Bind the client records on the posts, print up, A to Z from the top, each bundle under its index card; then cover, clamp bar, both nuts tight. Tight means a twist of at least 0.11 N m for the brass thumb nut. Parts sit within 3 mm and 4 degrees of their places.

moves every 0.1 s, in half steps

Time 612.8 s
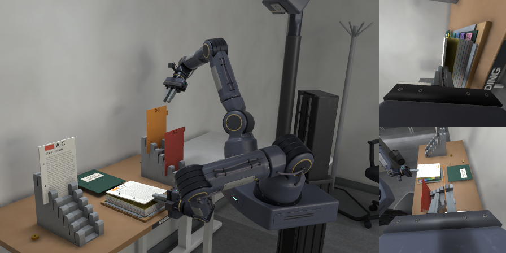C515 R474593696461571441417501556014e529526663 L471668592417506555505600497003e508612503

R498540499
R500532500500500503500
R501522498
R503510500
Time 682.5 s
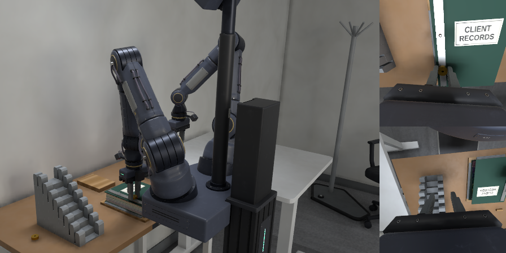C515 R492634649500600500444500417040e544518642 L452667587500600500574500567022e448532571

L502498497500610500500
L502498497500610500500e463508476
L502498497500586500515
L502498497500538500510
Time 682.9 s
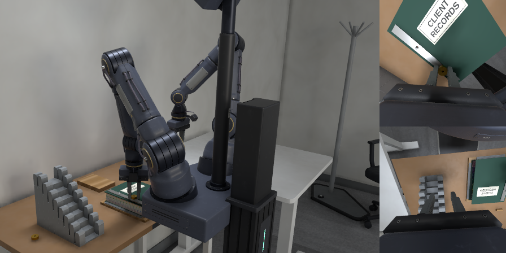C515 R492634649500600500444500417040e544518642 L452667587500600500600500504022e442534567

hold
hold
hold
hold
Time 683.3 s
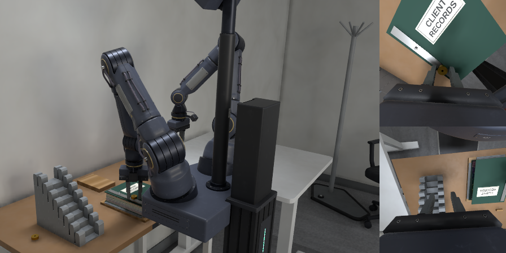C515 R492634649500600500444500417040e544518642 L452667586500600500600500503032e441534567

L500500500500476500500
L501500498500434500500e521494512
L501498498500404500500e532492518
L501498498500394500500
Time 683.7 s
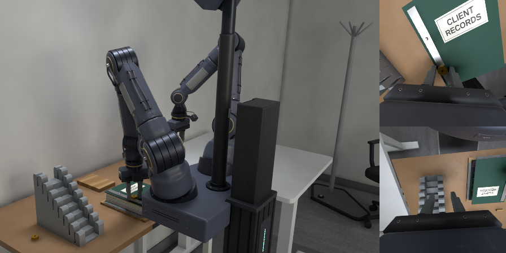C515 R492634649500600500444500417040e544518642 L452667587500600500585500552032e445533569

L501498498500390500500
L501500498500392500500
L501500498500394500500
L500500497500394500500
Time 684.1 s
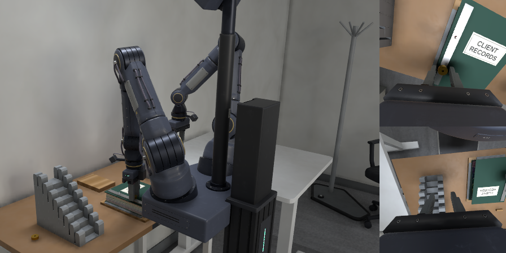C515 R492634649500600500444500417040e544518642 L452667587500600500520500598032e451532573

L500498497500392500500
L501498498500394500500
L501500498500396500500
L501500498500394500500
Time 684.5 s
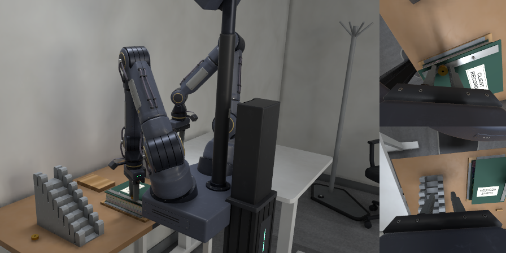C515 R492634649500600500444500417040e544518642 L452667586500600500443500582032e455531575

L501498498500394500500
L501498498500396500500
L501500498500396500500e521500515
L501500498500396500500
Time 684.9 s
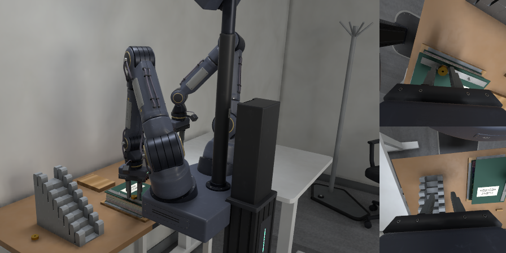C515 R492634649500600500444500417040e544518642 L452667586500600500401500516032e459531577

L501500498500394500500
L501498498500394500500
L501498498500394500500
L501500498500392500500
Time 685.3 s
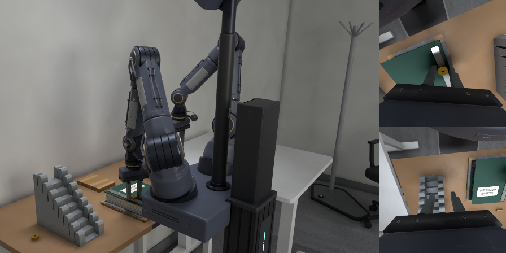C515 R492634649500600500444500417040e544518642 L452667586500600500420500440032e463531580

L501500498500392500500
L501498498500394500500
L501498498501394498500
L501500498501394498500e535508520
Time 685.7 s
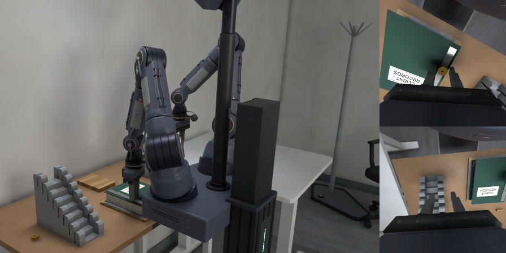C515 R492634649500600500444500417040e544518642 L452667586501600500487500401032e468532583

L501500498500392500500
L500498500499394502500
L501498498500410500468
L501500498500434500500
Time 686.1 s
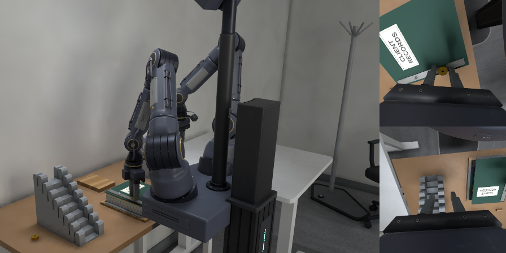C515 R492634649500600500444500417040e544518642 L452667587500600500551500414032e478535588

L500500497500460500500
L501500498502484501500
L501498498
hold
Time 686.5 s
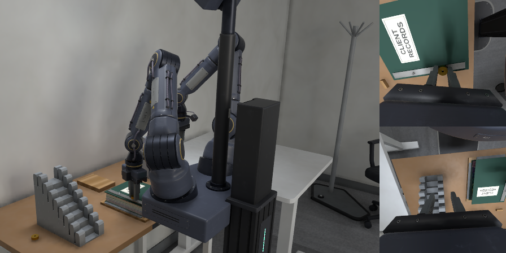C515 R492634649500600500444500417040e544518642 L452667587500600500566500425023e480535589

L501498498500502500500
hold
hold
L501498498500546500500
L501498498500592500500
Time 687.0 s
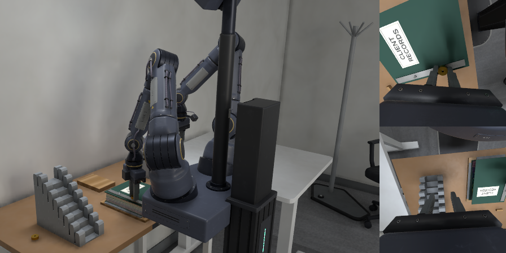C515 R492634649500600500444500417040e544518642 L452667587500600500547500412023e478535588

L501498498501610498500
L501498498501612498500
L501498498500610500500
L501498498500612500500
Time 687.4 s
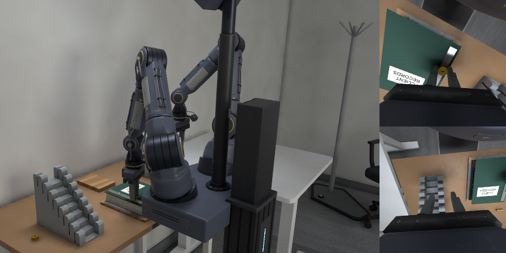C515 R492634649500600500444500417040e544518642 L452667587500600500466500406023e469532583

L501498498500612500500
L501498498500610500500
L501498498500608500500
L501498498500610500500
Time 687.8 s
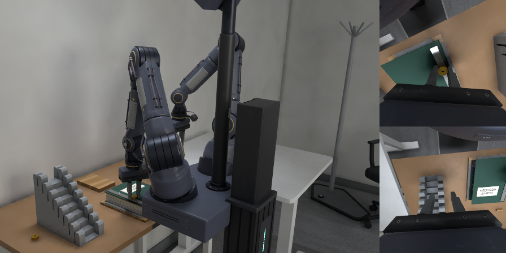C515 R492634649500600500444500417040e544518642 L452667587500600500408500462023e463531580

L501498498500612500500
L501498498500610500500
L501498498501608498500
L501498498501608498500
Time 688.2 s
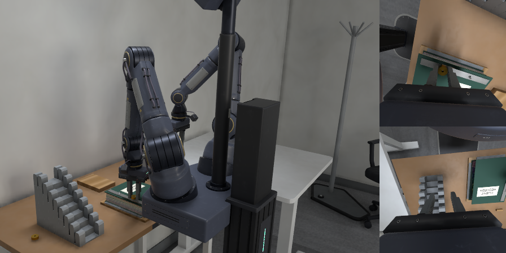C515 R492634649500600500444500417040e544518642 L452667587500600500406500533023e458531577

L501498498500610500500e490500493
L501498498500610500500
L501498498502608501500
L501498498502610501500
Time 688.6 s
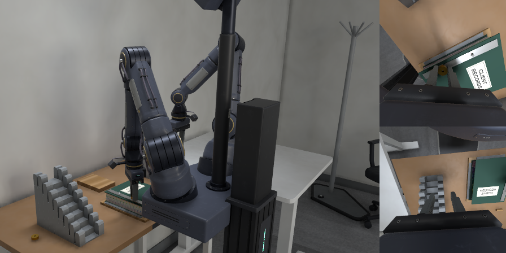C515 R492634649500600500444500417040e544518642 L452667587500600500470500595023e455531575

L501498498500610500500
L501498498500610500500
L501498498500610500500
L501498498500612500500
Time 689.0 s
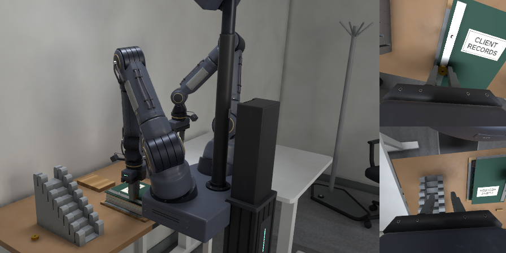C515 R492634649500600500444500417040e544518642 L452667587500600500550500587023e451532573

L502498497500610500500e473504483
L502498497500610500500
L502498497500610500500e465506477
L501498498501604498515
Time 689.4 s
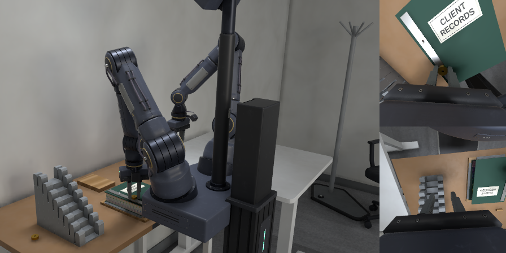C515 R492634649500600500444500417040e544518642 L452667587500600500598500521023e444533569

L501498498501564498509e477506484
hold
hold
L501500498500492500500
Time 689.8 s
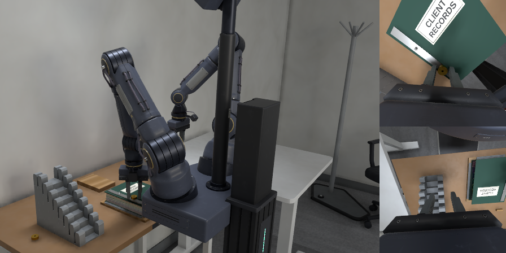C515 R492634649500600500444500417040e544518642 L452667587500600501600500503032e442534567

L501500498500454500500
L502498497500414500500
L502498497500396500500
L501500498500394500500
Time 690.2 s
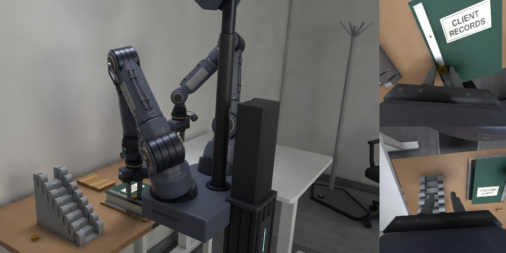C515 R492634649500600500444500417040e544518642 L452667586500600500579500562032e446532570

L500500500500392500500
L500498500500394500500
L500498497500392500500
L501500498500394500500
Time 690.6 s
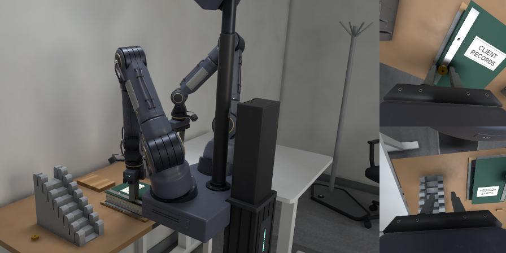C515 R492634649500600500444500417040e544518642 L452667587500600501510499600032e452531573

L501500498498394499500
L501498498498396499500
L501498498500394500500
L501500498500392500500
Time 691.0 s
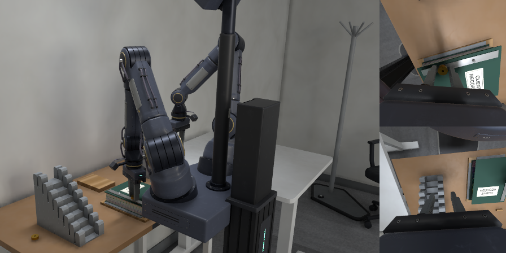C515 R492634649500600500444500417040e544518642 L452667587500600500435500576032e455531575

L501500498500396500500
L501498498500394500500
L501498498500394500500
L501500498500394500500e524502515
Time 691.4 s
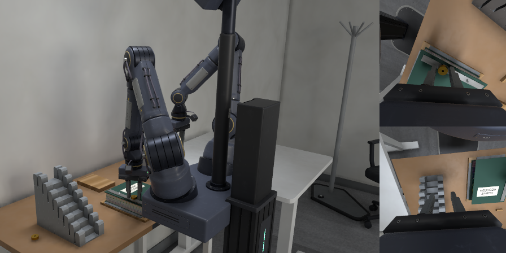C515 R492634649500600500444500417040e544518642 L452667587500600500400500506032e459531577

L501500498500394500500
L501498498500394500500
L501498498500396500500
L501500498500396500500
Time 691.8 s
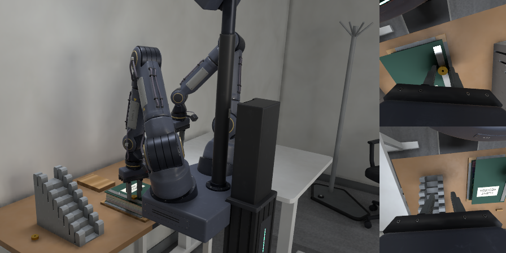C515 R492634649500600500444500417040e544518642 L452667587500600500426500433032e464531580

L501500498500392500500
L501500498500394500500
L501500498501396498500
L500498497500394500500
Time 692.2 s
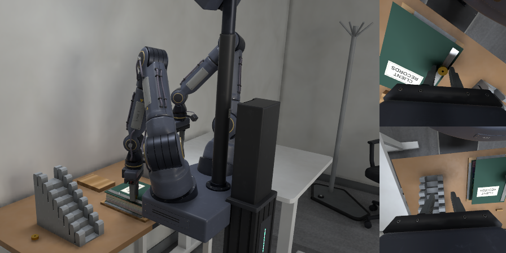C515 R492634649500600500444500417040e544518642 L452667587500600500498500400032e469533584

L501498498500394500500
L503500500500400500468e544514524
L501500498500420500500
L500498497500448500500
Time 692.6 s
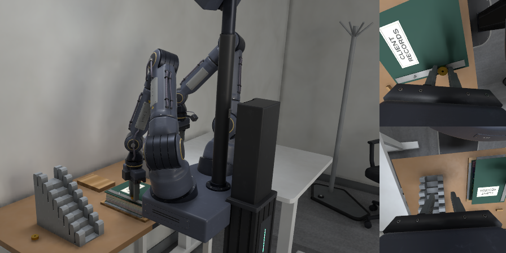C515 R492634649500600500444500417040e544518642 L452667587500600500556500417027e479535588

L500498497500474500500
hold
hold
L500498497502500501500
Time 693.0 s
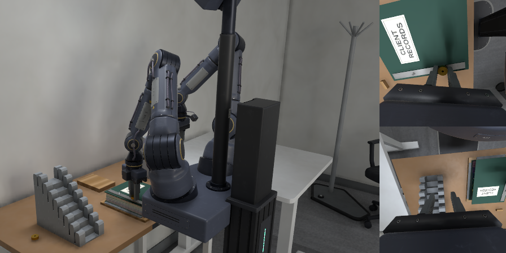C515 R492634649500600500444500417040e544518642 L452667587500600500565500424024e480536589

hold
L500498497500500500500
hold
hold
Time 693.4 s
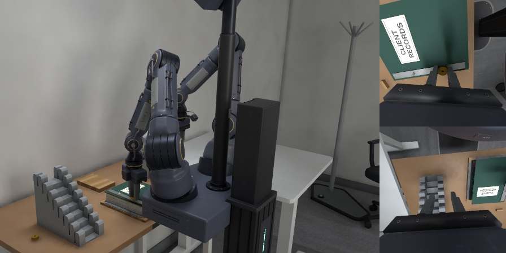C515 R492634649500600500444500417040e544518642 L452667587500600500566500424024e479535589

L500498497500546500500
L501498496500592500500e466488483
L500498497500610500500
L501498498500610500500
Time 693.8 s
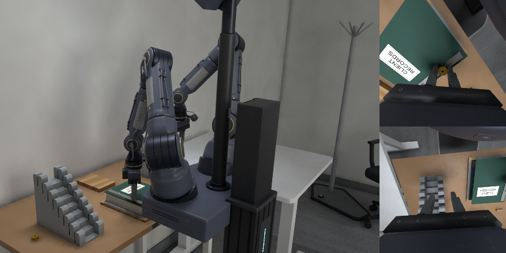C515 R492634649500600500444500417040e544518642 L452667587500600500507500400024e473533586

L501498498500610500500
L501498498500610500500
L501498498500608500500
L501498498500608500500
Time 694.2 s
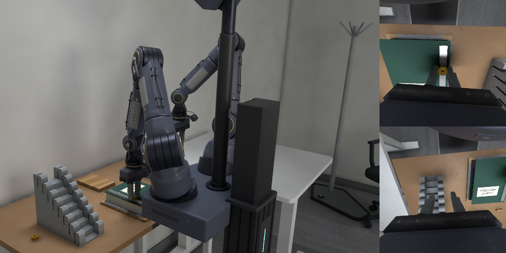C515 R492634649500600500444500417040e544518642 L452667586500600500439500421024e465532581

L501498498501608498500
L501498498500610500500
L501498498500608500500
L501498498501606498500
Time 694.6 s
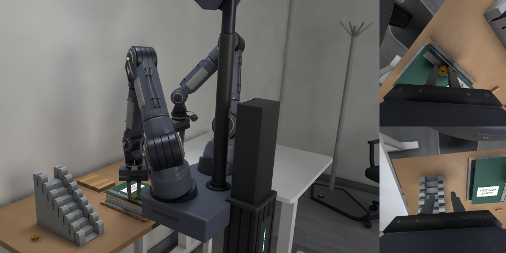C515 R492634649500600500444500417040e544518642 L452667586500600500400500491024e460531579

L501498498500608500500
L503498500500608500500
L503498500501610498500
L503498500501610498500
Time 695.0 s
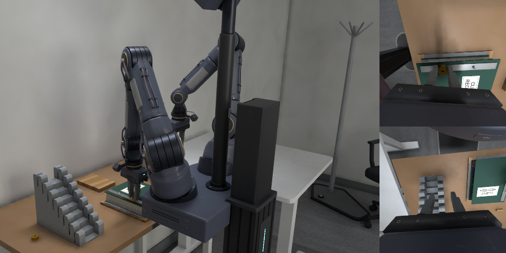C515 R492634649500600500444500417040e544518642 L452667587500600500426500567024e457531576

L501498498500608500500e489500492
L501498498500610500500
L502498497500608500500
L502498497500610500500
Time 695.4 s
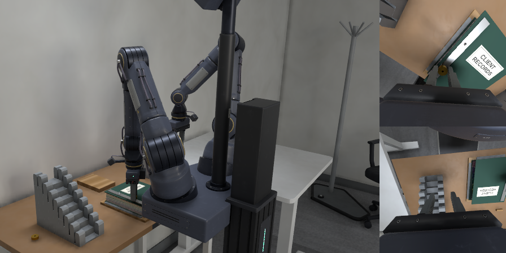C515 R492634649500600500444500417040e544518642 L452667587500600500509500600024e453531574

L502498497500608500500
L502498497500608500500
L502498497500608500500e471504482
L502498497500600500515
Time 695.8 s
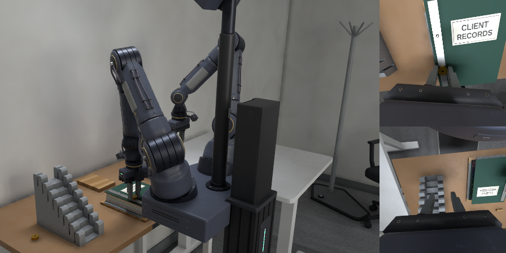C515 R492634649500600500444500417040e544518642 L452667587500600500579500562024e448532571

L502498497500562500508
hold
hold
hold
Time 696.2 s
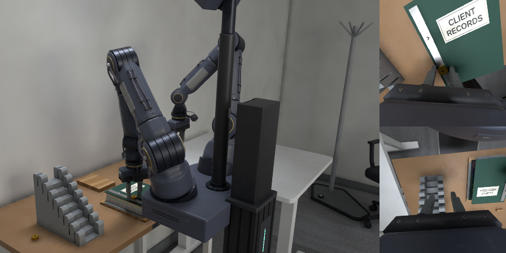C515 R492634649500600500444500417040e544518642 L452667587500600500589500546032e446533570

hold
L501500498500492500500
L501500498500456500500e513498509
L501498498500416500500
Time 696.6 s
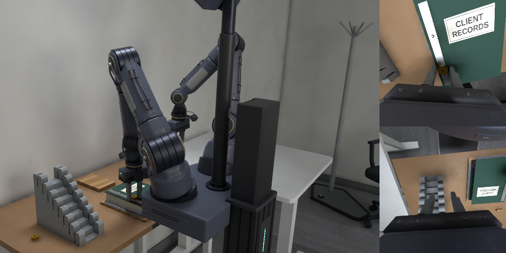C515 R492634649500600500444500417040e544518642 L452667586500600500576500565032e447532570

L501498498500398500500
L501500498500394500500
L501500498500392500500
L500498500500394500500
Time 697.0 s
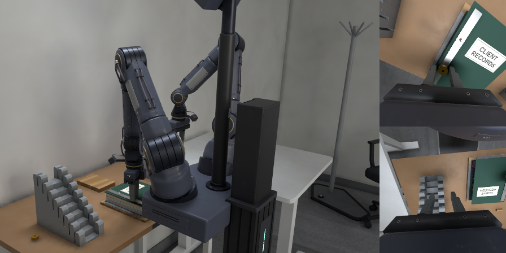C515 R492634649500600500444500417040e544518642 L452667587500600500506500600032e452532573

L501498498500396500500
L500500497500396500500
L501500498500394500500
L501498498500396500500e522500513
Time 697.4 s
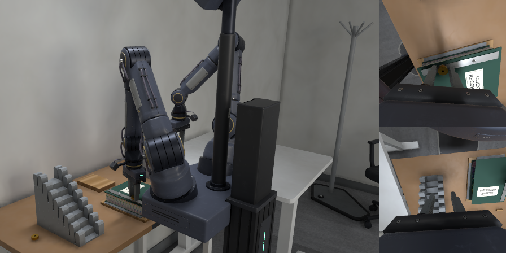C515 R492634649500600500444500417040e544518642 L452667587500600500433500574032e455531575

L501498498500394500500
L501500498500396500500
L501500498500394500500
L501500498500394500500
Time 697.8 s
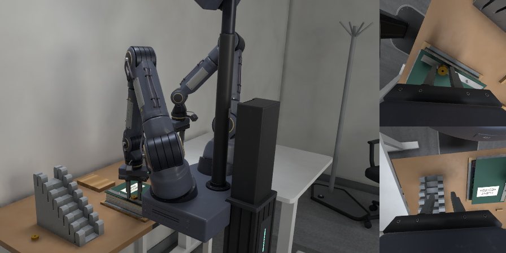C515 R492634649500600500444500417040e544518642 L452667587500600500401500514032e460531578

L501498498500396500500
L501498498500394500500
L501498498500394500500
L501500498500396500500
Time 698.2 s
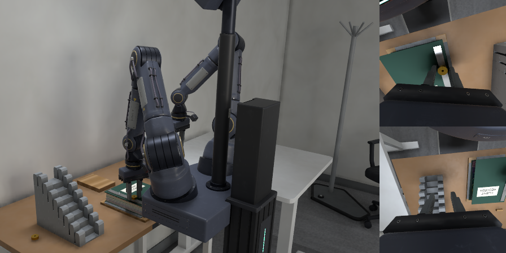C515 R492634649500600500444500417040e544518642 L452667587500600500420500440032e464531580

L501500498500394500500
L501500498500394500500e532506518
L501498498500392500500
L501498498500394500500
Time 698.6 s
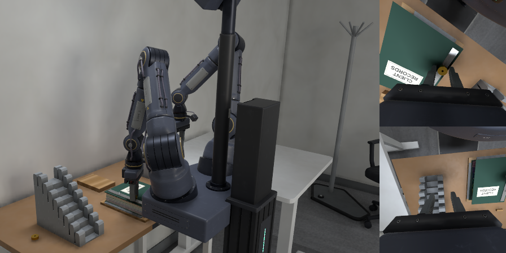C515 R492634649500600500444500417040e544518642 L452667587500600500498500400032e471533584

L501500498502394501500e540512523
L500500497502398501468
L501498498500420500500
L501498498501448498500
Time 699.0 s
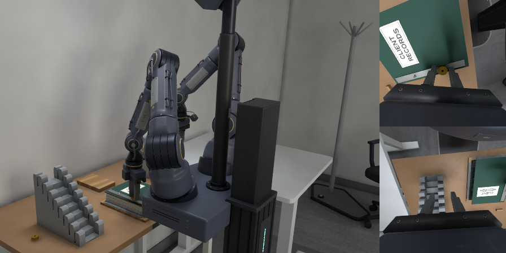C515 R492634649500600500444500417040e544518642 L452667587500600500556500417032e479535589

L501500498500474500500
hold
L501500498500500500500
hold
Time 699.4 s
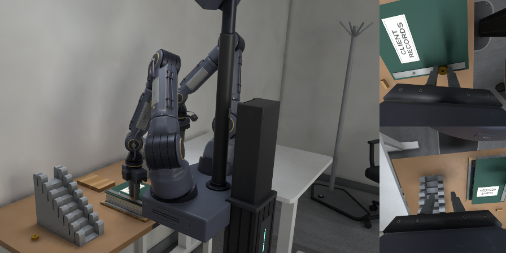C515 R492634649500600500444500417040e544518642 L452667587500600500566500425022e480536589

hold
hold
L501500498500546500500
L500500497500592500500
L500500497501610498500
